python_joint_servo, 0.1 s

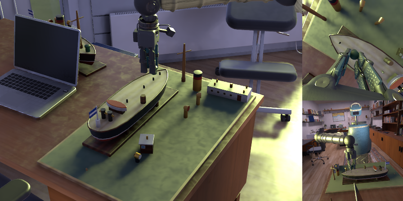R joints 100 16 86 83 -81 -90 31, 809 97 897, 0 -1 -100, -58 81 0, 22. Torso joints 495. Camera -207 948 1657, 63 -53 -56, -65 -76 -2
arm.servo_j([1.747, 0.276, 1.500, 1.445, -1.413, -1.571, 0.545])
arm.gripper.move(0.022)
torso.move(0.495)

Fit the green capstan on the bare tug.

arm.servo_j([1.740, 0.324, 1.486, 1.441, -1.419, -1.561, 0.544])
arm.gripper.move(0.000)
